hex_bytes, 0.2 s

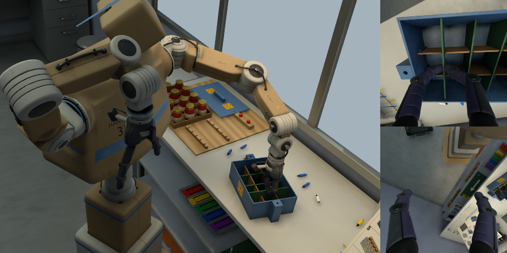R -72 711 786, 0 100 0, 53 0 85, 126, tips 0 -74 146, 0 74 147. L 381 1143 1164, 0 100 -4, -25 4 97, 0, tips 0 8 145, 0 -6 146. Base. Camera 1222, 4 59 80, 100 -7 0

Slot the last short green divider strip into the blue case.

8008008008008008000008008008008008008007F48128E2800800800FFF800800800800800800800800800
